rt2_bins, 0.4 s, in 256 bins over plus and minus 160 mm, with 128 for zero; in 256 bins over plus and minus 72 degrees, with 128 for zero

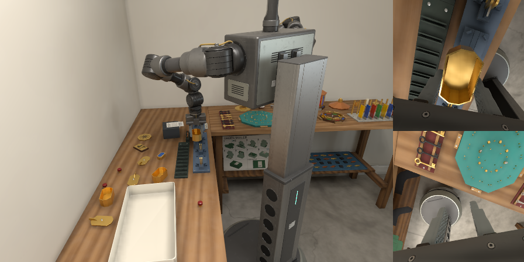R 439 -343 283, 0 0 -100, -1 -100 0, 40. L 395 152 126, 0 0 -100, -51 -86 0, 51. Base. Camera -662 868 762, 75 -51 -43, -58 -81 -4

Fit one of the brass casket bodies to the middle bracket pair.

0 129 129 128 128 128 128 162 128 128 128 128 128 128 160 128 128 117
